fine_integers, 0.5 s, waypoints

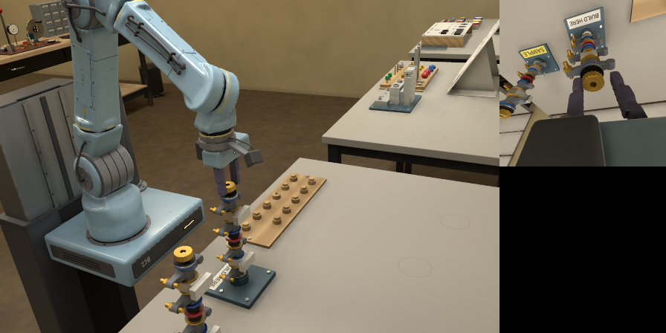R 449 -53 250, 0 0 -100, 4 100 0, 37. Base. Camera 911 -698 666, -47 77 -43, 87 49 -9
44871,-5272,24984,-573,-31408,4,3714,0,0,0

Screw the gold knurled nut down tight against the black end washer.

46218,-4978,24992,12734,-28724,-1,3714,0,1,1
